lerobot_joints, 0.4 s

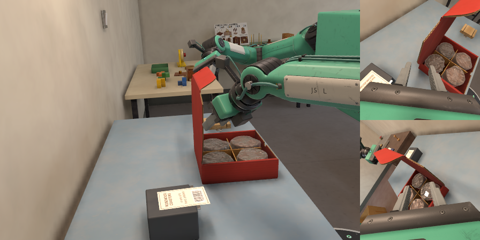R joints 50 64 -44 122 106 -49 6, 532 -175 239, 28 83 -48, 70 -52 -49, 44. L joints 99 70 -101 124 98 -37 -9, 545 197 216, 39 -65 -65, -86 -51 0, 40. Torso joints 572. Base. Camera 645 960 492, -2 -95 -32, -100 4 -6
{"right_j1.pos": 49.8, "right_j2.pos": 64.4, "right_j3.pos": -43.9, "right_j4.pos": 121.7, "right_j5.pos": 106.0, "right_j6.pos": -49.1, "right_j7.pos": 5.6, "right_grip.pos": 40, "left_j1.pos": 99.3, "left_j2.pos": 69.9, "left_j3.pos": -100.6, "left_j4.pos": 123.9, "left_j5.pos": 98.2, "left_j6.pos": -37.2, "left_j7.pos": -8.9, "left_grip.pos": 37, "t1.pos": 572.0, "forward.pos": 0.0, "left.pos": 0.0, "turn_left.pos": 0.0}

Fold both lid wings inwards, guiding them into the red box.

{"right_j1.pos": 52.8, "right_j2.pos": 63.5, "right_j3.pos": -45.6, "right_j4.pos": 121.4, "right_j5.pos": 97.9, "right_j6.pos": -54.7, "right_j7.pos": -3.8, "right_grip.pos": 36, "left_j1.pos": 99.3, "left_j2.pos": 69.9, "left_j3.pos": -100.6, "left_j4.pos": 123.9, "left_j5.pos": 98.2, "left_j6.pos": -37.2, "left_j7.pos": -9.0, "left_grip.pos": 37, "t1.pos": 572.0, "forward.pos": 0.0, "left.pos": 0.1, "turn_left.pos": 0.0}
